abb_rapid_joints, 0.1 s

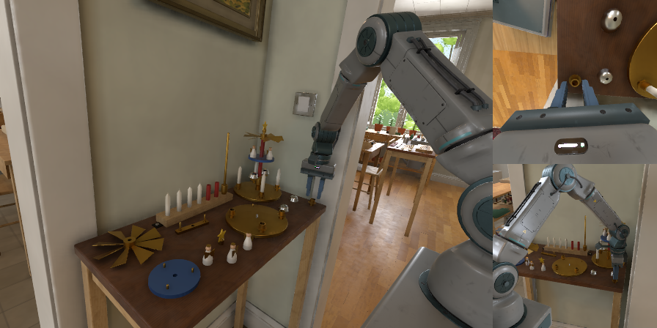R joints 16 42 -18 99 18 42 27, 522 -262 46, 0 0 -100, 94 34 0, 28. Torso joints 536. Base. Camera 103 500 369, 69 -67 -27, -67 -73 9
MoveAbsJ [16.2,41.9,-18.3,99.0,17.9,42.0,26.8], vmax, fine, tool0;
g_MoveTo 28.2;
Set_torso [536.2];
Set_base [0.0,0.0,0.0];

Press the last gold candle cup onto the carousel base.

MoveAbsJ [16.3,42.2,-18.1,99.1,18.0,41.6,26.7], vmax, fine, tool0;
Set_base [0.1,0.0,0.0];
